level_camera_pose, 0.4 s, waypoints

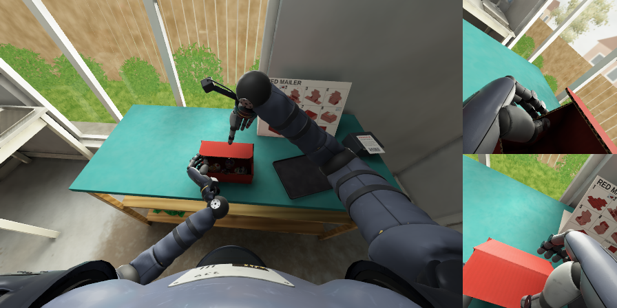R 6 377 378, -23 96 -13, 19 17 97, 71, tips 15 4 125, 21 90 126, 4 90 125, -13 90 122, -27 92 108. L -118 509 375, 15 10 98, 99 4 -15, 0, tips 15 -40 124, 22 -54 125, 4 -55 125, -13 -52 122, -27 -52 109. Base. Head 0 53. Camera 1449, 0 80 61, 100 0 0
R501594345477596487519517597071t500500500i500500500m500500500r500500500l500500500 L470627344515510598599504485000t500500500i500500500m500500500r500500500l500500500 B500500500 E500500

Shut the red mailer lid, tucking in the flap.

R481602347496594465508535593071l500499500 L470627344515511598599504485000t499492497i499504498m501501499r501503498
